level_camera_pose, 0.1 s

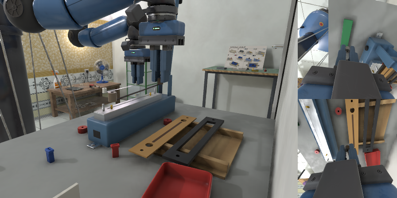R 28 64 456, 0 100 1, 87 1 -50, 13. L -44 121 748, 0 100 0, 82 0 -57, 13. Base. Camera 224, 0 25 97, 100 -1 0
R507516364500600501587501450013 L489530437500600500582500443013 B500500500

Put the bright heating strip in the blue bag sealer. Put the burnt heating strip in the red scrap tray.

R509516350500600500588500452007 L487525425500600500582500443007
